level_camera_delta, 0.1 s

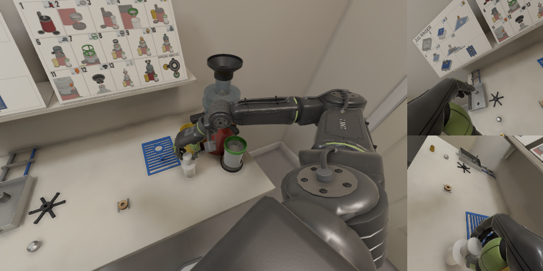R -57 488 367, 1 100 0, -99 1 12, 29, tips 16 26 124, 21 70 126, 4 70 125, -13 65 122, -28 66 109. L -401 184 95, 0 100 0, 64 0 -77, 96, tips 15 12 123, 21 -106 124, 4 -106 125, -13 -107 122, -28 -104 102. Base. Head -40 46. Camera 607, 0 72 70, 100 0 0

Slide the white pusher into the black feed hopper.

R501499500500500500485t501516496i499487497m500492498r500498500l500498500 L500500500 B500500500
